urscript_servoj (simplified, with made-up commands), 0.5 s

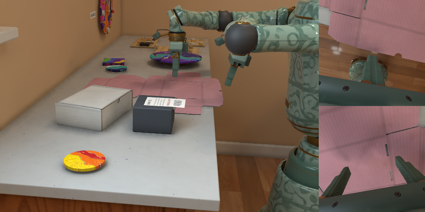R joints 97 14 -79 71 123 -121 98, 591 -66 907, -1 0 -100, 0 -100 0, 96. L joints 104 27 -90 133 115 -116 145, 392 77 909, 26 1 -97, 2 -100 -1, 0. Torso joints 230. Base. Camera 508 1488 1285, 9 -94 -32, -99 -10 3
right: servoj([1.6978, 0.2426, -1.3795, 1.2422, 2.1520, -2.1032, 1.7028])
right: rq_move(32)
left: servoj([1.8081, 0.4748, -1.5722, 2.3276, 2.0147, -2.0294, 2.5343])
left: rq_move(255)
set_torso([0.230])
set_base([0.000, 0.000, 0.0000])

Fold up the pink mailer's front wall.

right: servoj([1.6172, 0.1790, -1.3795, 1.1740, 2.0174, -2.0135, 1.6400])
left: servoj([1.7273, 0.3833, -1.6861, 2.3757, 1.8049, -2.0626, 2.6978])
set_base([0.000, 0.000, 0.0001])
